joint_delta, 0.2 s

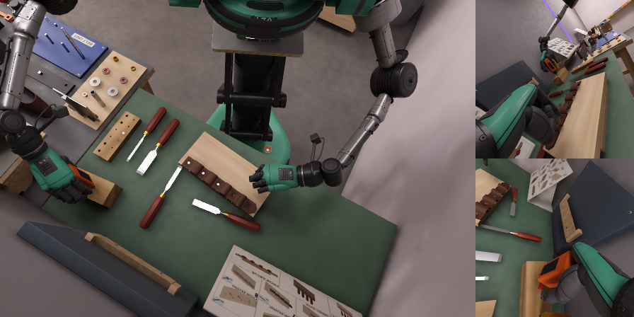R joints 71 80 -80 77 119 -53 -53, 488 -468 977, -2 1 -100, 79 62 0, 70, tips 15 4 125, 21 89 125, 4 89 125, -13 90 122, -27 92 108. L joints 35 38 -49 91 110 -52 -73, 441 15 928, 3 -50 -87, -6 87 -50, 0, tips 21 -44 81, 18 -48 125, 6 -44 74, -10 -40 66, -22 -39 60. Torso joints 343. Base. Camera 663 -55 1732, -33 2 -94, -5 100 4

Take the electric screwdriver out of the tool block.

R499500500501501501498501t500500500i500500500m500501499r500500500l500500500 Lt500500500i499500500r500500500l500500500 B500500500
